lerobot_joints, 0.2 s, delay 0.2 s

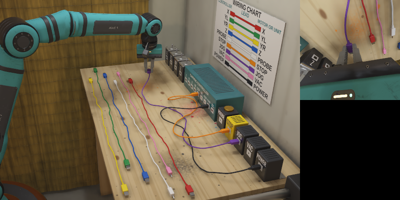R joints -25 18 81 8 76 -59, 770 367 917, 1 15 -99, -99 13 1, 16. Camera 518 -1137 1587, 15 87 -48, 99 -17 0
{"j1.pos": -25.2, "j2.pos": 18.3, "j3.pos": 81.4, "j4.pos": 7.8, "j5.pos": 75.9, "j6.pos": -59.1, "grip.pos": 14}

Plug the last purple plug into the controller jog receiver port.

{"j1.pos": -15.7, "j2.pos": 17.0, "j3.pos": 82.7, "j4.pos": 5.1, "j5.pos": 73.5, "j6.pos": -39.6, "grip.pos": 0}
